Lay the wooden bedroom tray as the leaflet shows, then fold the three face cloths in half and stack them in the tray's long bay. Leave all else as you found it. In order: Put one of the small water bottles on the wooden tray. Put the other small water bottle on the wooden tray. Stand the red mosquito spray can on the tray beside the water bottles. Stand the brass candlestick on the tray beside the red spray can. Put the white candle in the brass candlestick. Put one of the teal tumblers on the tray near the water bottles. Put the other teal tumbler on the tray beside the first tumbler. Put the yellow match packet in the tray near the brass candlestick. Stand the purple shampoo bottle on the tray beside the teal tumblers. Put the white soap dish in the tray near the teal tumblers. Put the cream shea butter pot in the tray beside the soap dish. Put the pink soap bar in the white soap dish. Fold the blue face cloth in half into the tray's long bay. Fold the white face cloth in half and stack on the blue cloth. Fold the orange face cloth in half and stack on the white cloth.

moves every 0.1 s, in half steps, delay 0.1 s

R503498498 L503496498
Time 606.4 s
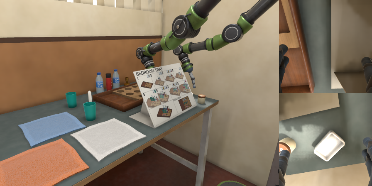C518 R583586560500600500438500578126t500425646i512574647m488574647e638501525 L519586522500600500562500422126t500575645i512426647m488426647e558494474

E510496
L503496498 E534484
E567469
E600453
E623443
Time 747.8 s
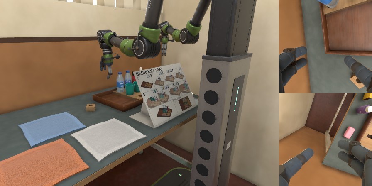C518 R557544663500600499471500404043t500470645i512530647m488529647e585506569 L445562538473584546556553437066t500542645i512459646m488459646e511517462

R506504482500502500500t500504499m500497499 L476508458504448486500
R513512466500506500500t500502500m500498500 L477508459503450487500
R521524444498510501500t500504499i500497499m500496499 L478508458501450486500
R527530426498514501500t500500501i500499500m500499500 L481508458501450486500
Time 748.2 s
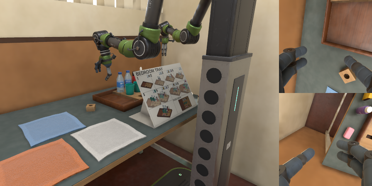C518 R558545661500600499470499405038t500472645i512527646m488527646e587508565 L442564532468586541573550453066t500542645i512459646m488459646e511517460

R532536414498516501500i500500501 L485508457503450485500
R534538407498518501500i500501501 L487508456502450483500
R536540405498518501500t500499500 L490508456502450483500
R536540405498518501500 L491510458499450483500
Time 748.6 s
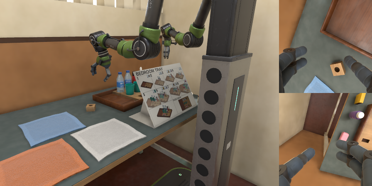C518 R563552646499600499461498408037t500472646i512527647m488526646e591513554 L439565525465588531588542478066t500542645i512459646m488459646e511517459

R536540405497518500500 L494510458499450483500
R534540407497518500500 L497508459499450483500
R534542407497518500500 L499508462500452482500
R536542408498518501500m500501500 L502506462499452480500
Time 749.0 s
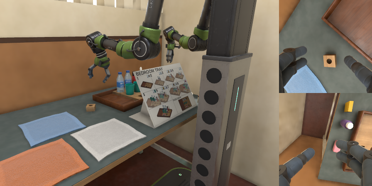C518 R568558632499600498452497412038t500472645i512527647m488526646e597517541 L438567519467592522594534502066t500542645i512459646m488459646e511517457

R534544409498518501500 L503506463499452480500
R532546414498516501500 L506506464498452478500
R525554420498514501500 L508504465498452478500
R518562428498512501500 L512504467498454478500
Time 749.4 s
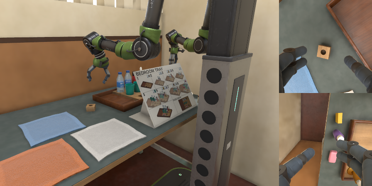C518 R572564621498600497445497416038t500472645i512527647m488527646e602519529 L438568514472595514594525523066t500542645i512459646m488459646e511517456

R509572435 L513502469496454477500
R504580442 L515502472496454477500
R498588450 L517500473495454475500
R494590458 L519498476497454474500
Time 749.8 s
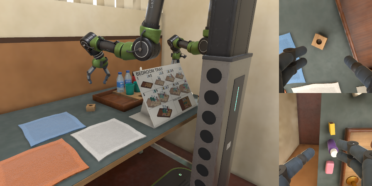C518 R574575611497600497442496419038t500472645i512527647m488527646e606519521 L440569509481598507588514545066t500542645i512459646m488459646e511517455

R492582465 L521496478497454474500
R494564474 L520496481497456474500
R496540483 L518496485496462477500
L515496490497472481500
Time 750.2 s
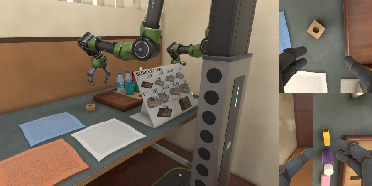C518 R572587606497600497442496419038t500472645i512527647m488527646e607519519 L443568506493600501576504565066t500542645i512459646m488459646e511517454

L511496494498482488500
hold
hold
hold
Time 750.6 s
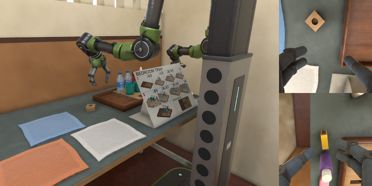C518 R572589605497600497442496419038t500472645i512527647m488527646e607519519 L445568505500600500569500572066t500542645i512459646m488459646e510517454

hold
hold
hold
L503500497
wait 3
R502518499t500504500i500496499m500497500
R502536499499498498500t500503499i500497499m500499500
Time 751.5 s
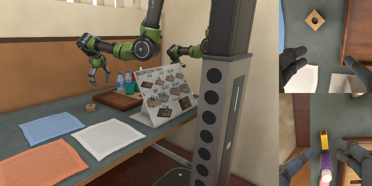C518 R572589605497600497442496419038t500472645i512527647m488527646e607519519 L445568505500600500569500572066t500542645i512459646m488459646e511517454

R502552499t500506499i500494499m500496500
R503554500t500501500i500499500m500500501
R503548500t500503500i500498500m500498500
R503540500t500499501i500500501
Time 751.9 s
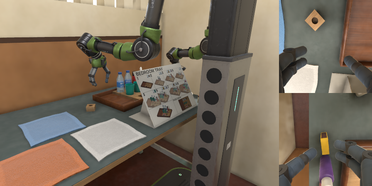C518 R572597605498600496443496418031t500476645i512523646m488525647e606519521 L445568505500600500569500572066t500542645i512459646m488459646e511517454

R502530499t500502500i500498500m500497500
R502522499t500499500i500501500m500499500
hold
Rt500499500i500501500
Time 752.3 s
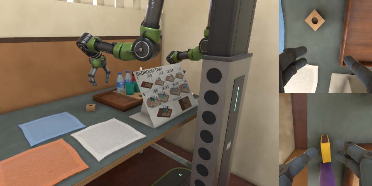C518 R572601605498600496443496418029t500477645i512522646m488523646e606519522 L445568505500600500569500572066t500542645i512459646m488459646e511517454

hold
hold
Rt500504500i500495500m500495500
hold
Rt500504500
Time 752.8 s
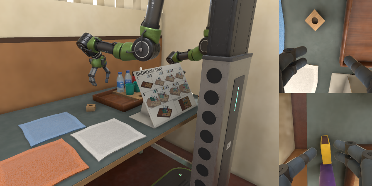C518 R572602605498600496443496418027t500478645i512521646m488521647e606519522 L445568505500600500569500572066t500542645i512459646m488459646e511517454

Rt500504500i500495500m500495500
Rt500504500i500495500m500495500
Rt500504500m500495500
Rt500504500i500495500m500495500
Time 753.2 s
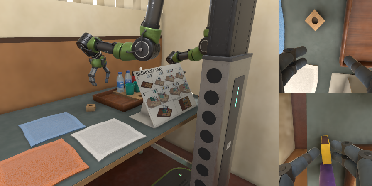C518 R572602605498600496443496418015t500483645i512515646m488515647e606519522 L445568505500600500569500572066t500542645i512459646m488459646e511517454

Rt500504500i500495500m500495500
Rt500499500i500495500m500499500
R502500499t500502499i500498499m500498499
Rt500506498i500497498m500496498
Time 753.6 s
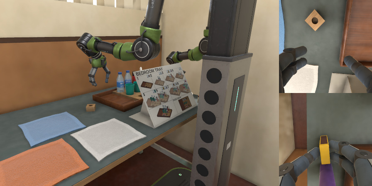C518 R572602605498600496443496418013t500483645i512513647m488513647e606519522 L445568505500600500569500572066t500542645i512459646m488459646e511517454

Rt500508497
Ri500496498m500496498
hold
Rm500495498
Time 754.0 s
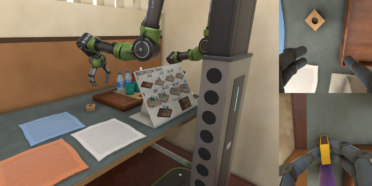C518 R572602605498600496443496418011t500485645i512513646m488513646e606519522 L445568505500600500569500572066t500542645i512459646m488459646e511517454

hold
hold
R502482499
R503466497
R502442496
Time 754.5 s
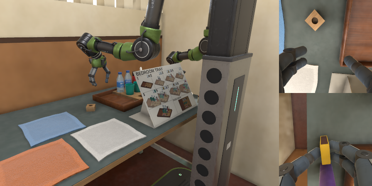C518 R572600605498600496443496418011t500485645i512513646m488513646e606519522 L445568505500600500569500572066t500542645i512459646m488459646e511517454

R499428493
R490426488500504500500
R478436479498508501500
R459456466498516501500
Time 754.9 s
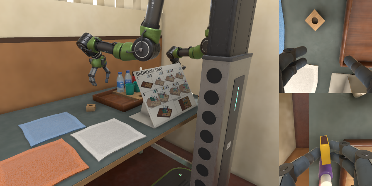C518 R571590604498600496441496419011t500485645i512513646m488513646e607519519 L445568505500600500569500572066t500542645i512459646m488459646e511517454

R444474458498522504500
R432490450498526504500
R427498449498528504500
R426502455497530503500
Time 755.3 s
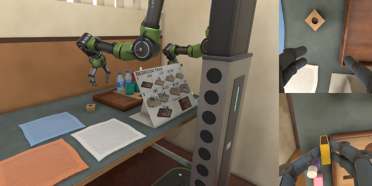C518 R560587596496600496431494428011t500485645i512513646m488513646e607519521 L445568505500600500569500572066t500542645i512459646m488459646e511517454

R428504466497534503500
R437504480497538503500
R448504491498540501500
R457504502498544501500
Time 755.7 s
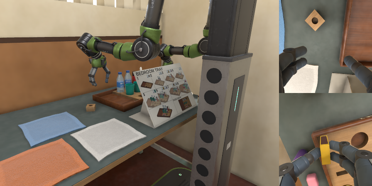C518 R550588593494600496418493443011t500485645i512513646m488513646e603519526 L445568505500600500569500572066t500542645i512459646m488459646e511517454

R462504508498544501500
R466504512498546501500
R465504514498546501500
R464502517498546501500
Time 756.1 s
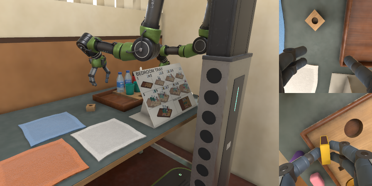C518 R545588595493600497408492462011t500485645i512513646m488513646e596518532 L445568505500600500569500572066t500542645i512459646m488459646e511517454

R463504518498546501500
R463504518500546500500
R464504519500546500500
R464504519500546500500
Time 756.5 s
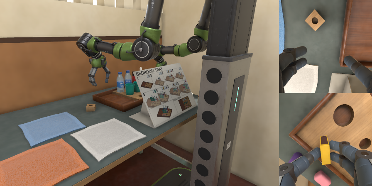C518 R539589598492600499401492485011t500485645i512513646m488513646e589517538 L445568505500600500569500572066t500542645i512459646m488459646e511517454

R464504519498546501500
R465504521500546503500
R467504520500544503500
R468502521500544500500
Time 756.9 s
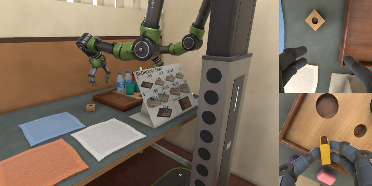C518 R534590601491600501401491510011t500485645i512513646m488513646e583514544 L445568505500600500569500572066t500542645i512459646m488459646e511517454

R468502524499546498500
R468504527499546498500
R469504528497546500500
R472504529497546500500
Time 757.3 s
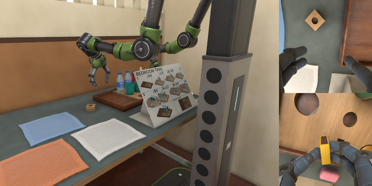C518 R528591605492600502407492536011t500485645i512513646m488513646e576510551 L445568505500600500569500572066t500542645i512459646m488459646e511517454

R473504527496546498500
R476504525496546498500
R479504522497544497500
R481506521499536498500
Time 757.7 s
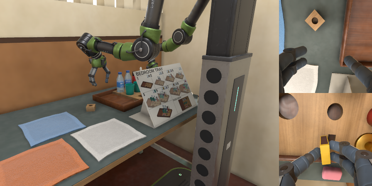C518 R525592609494600502417493555011t500485645i512513646m488513646e570505559 L445568505500600500569500572066t500542645i512459646m488459646e511517454

R481508518500526500500
R486506514500516500500
hold
hold
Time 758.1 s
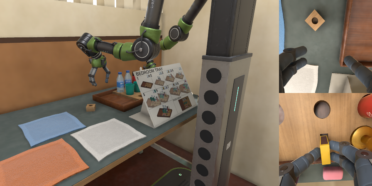C518 R522593612495600503424494564011t500485645i512513646m488513646e566501564 L445568505500600500569500572066t500542645i512459646m488459646e511517454

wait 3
R503498497
R505500496
R506502495
R505504496
